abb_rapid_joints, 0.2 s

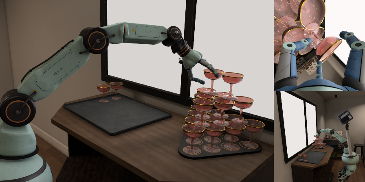R joints 20 37 49 -22 46 38, 701 -333 301, 49 -51 -71, 49 -51 71, 92, tips 0 -32 147, 59 33 147, -54 31 147. Torso joints 254. Base. Camera -387 -978 581, 67 68 -28, 72 -70 2
MoveAbsJ [20.1,37.4,49.3,-22.3,45.8,37.6], vmax, fine, tool0;
g_MoveTo 92.0;
Set_thumb [0.0,-32.5,146.7];
Set_index [59.3,32.9,146.7];
Set_middle [-53.5,30.8,146.5];
Set_torso [254.0];
Set_base [0.0,0.0,0.0];

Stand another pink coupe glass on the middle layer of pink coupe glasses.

g_MoveTo 95.0;
Set_index [59.0,33.1,146.9];
Set_middle [-58.1,33.5,146.5];
